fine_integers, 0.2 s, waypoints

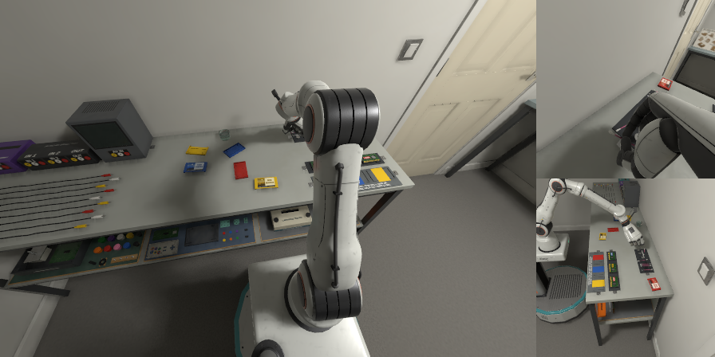R 784 -101 43, 35 21 -91, 37 -93 -7, 0, tips 24 58 154, 27 74 156, 9 64 89, -15 61 79, -31 60 72. Base. Camera 17 143 636, 62 -10 -78, -16 -99 0
78350,-10064,4328,-28858,-5289,-5905,0,2423,5841,15432,2657,7432,15615,930,6428,8881,-1457,6081,7924,-3134,5970,7223,0,0,0

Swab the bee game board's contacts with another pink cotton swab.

80779,-4005,4835,-27681,-6763,-6863,5,2625,6842,14925,2808,6592,15157,928,6379,8881,-1489,6097,7915,-3051,5923,7262,3,7,-2
